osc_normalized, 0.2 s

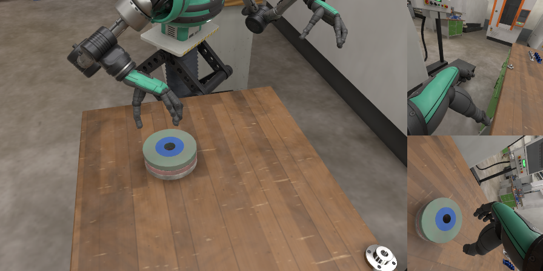R 274 -526 165, 28 -29 -92, 74 67 1, 73, tips 15 3 124, 21 91 126, 5 91 125, -12 91 122, -28 93 108. L 501 38 212, 7 -75 -66, -100 -1 -9, 96, tips 15 12 123, 21 -106 124, 4 -106 125, -13 -107 122, -28 -104 102. Camera 698 -986 678, -39 63 -67, 85 53 0

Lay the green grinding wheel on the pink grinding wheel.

done
